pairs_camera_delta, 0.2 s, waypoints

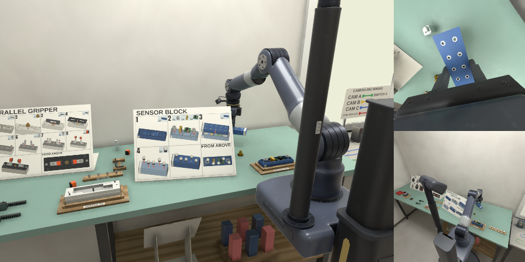R 182 -13 1448, 1 94 34, 30 -33 90, 47. Base. Camera 586, -1 -94 -35

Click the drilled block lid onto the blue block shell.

position x=+16 y=+7 z=-23 rotation rx=-0.2 ry=+12.3 rz=+4.2 grip=-9 | base forward=+0 left=+0 turn_left=+0.0
